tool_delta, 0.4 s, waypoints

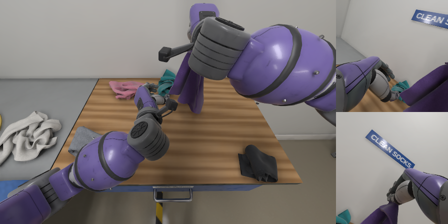R 74 158 413, 5 71 71, 6 -71 71, 0, tips 15 43 125, 21 50 125, 3 53 126, -12 44 120. L -26 312 352, 46 45 76, 79 18 -59, 36, tips 15 -21 124, 21 -72 125, 4 -73 125, -13 -73 122. Base. Head 0 50. Camera 1301, 0 77 64, 100 0 0

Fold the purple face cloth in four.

R500500499t503529486i498482492m502489494r500500500 L506504528500500500501t500500500i500500500m500500500r500499499 B499500500 E500499
